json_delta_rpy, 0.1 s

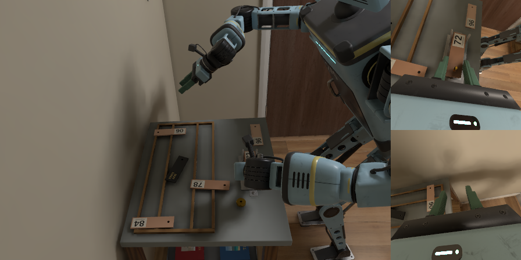R 648 -133 130, 77 -6 -63, -9 -100 -1, 46. L 456 265 53, -8 -73 -68, -99 12 -1, 35. Base. Camera 607 932 754, 1 -78 -62, -99 6 -9

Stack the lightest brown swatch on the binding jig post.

{"left": {"position": {"x": -0.4, "y": 0.0, "z": -2.2}, "grip": 0.23}}
